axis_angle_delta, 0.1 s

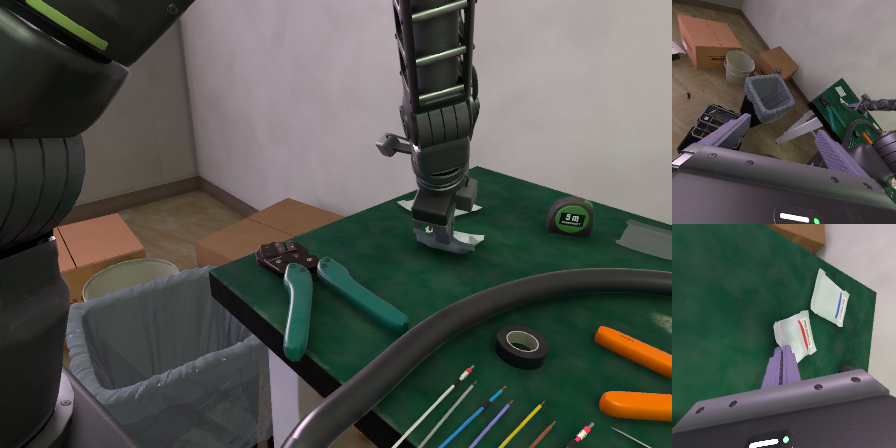R 25 -762 800, 11 -54 -84, 17 -82 55, 2. L 372 38 1034, 12 -78 -61, -82 -42 38, 110. Camera -232 -154 1137, 55 -70 -45, -78 -62 2

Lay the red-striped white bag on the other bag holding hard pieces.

right position: 0.1 0.1 -1.2; rotation: 0.97 0.23 0.05 4.7; gripper: 0.5
left position: 0.0 0.0 0.0
